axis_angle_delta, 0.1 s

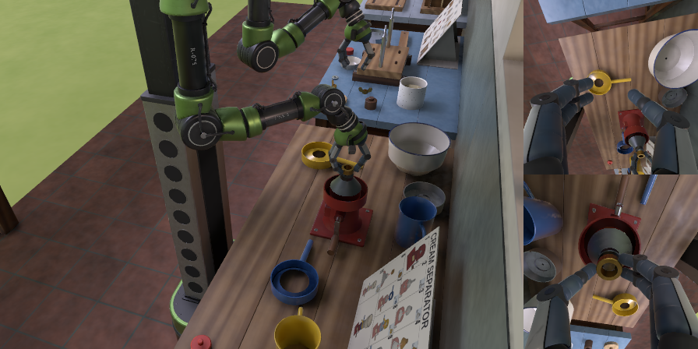R 391 4 228, 0 0 -100, -94 -33 0, 30, tips 0 -28 146, 12 19 146, -12 20 147. L 321 430 351, 0 0 -100, 97 -26 -1, 48, tips 0 33 145, 12 -32 147, -12 -32 147. Base. Camera 540 -1064 1041, -29 73 -62, 94 34 -3

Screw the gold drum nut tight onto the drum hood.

right position: 0.1 0.2 0.0; rotation: 0.00 -0.01 -1.00 32.9; gripper: 1.3; thumb: 0.0 1.0 -0.3; index: 0.0 -0.5 -0.2; middle: 0.0 -0.7 -0.3
left position: 0.0 0.0 0.0; gripper: 4.8; thumb: 0.0 0.0 0.0; index: 0.0 -0.1 0.0; middle: 0.0 -0.1 0.0
base: 0.0 0.0 0.0
